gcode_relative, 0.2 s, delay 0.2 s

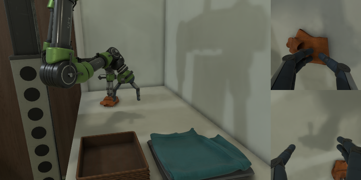R 321 -96 121, 0 0 -100, -91 42 0, 112, tips 0 -65 145, 12 64 147, -12 64 147. L 320 228 53, -10 -21 -97, 41 88 -23, 13, tips 0 15 146, 12 -15 146, -12 -15 146. Base. Camera -12 -1067 469, 35 89 -28, 93 -38 -3

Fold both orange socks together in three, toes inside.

T1 G91 G1 X0.0 Y0.0 Z0.0 A0.0 B0.0 C0.0 S112.0
T2 G91 G1 X0.3 Y0.0 Z-3.1 A0.0 B0.0 C0.0 S12.7
